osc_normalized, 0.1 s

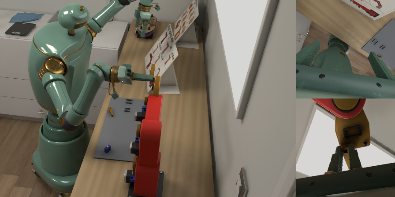R 620 -419 421, 99 11 1, -7 70 -71, 15. L 440 176 342, -14 -2 -99, 48 -88 -5, 110. Base. Camera 808 -1513 1128, -14 80 -59, 97 21 6

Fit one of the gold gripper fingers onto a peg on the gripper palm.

[0.028, 0.005, 0.002, 0.000, 0.000, 0.000, 0.99, 0.000, 0.000, 0.000, 0.000, 0.000, 0.000, -1.00, 0.000, 0.000, 0.000]
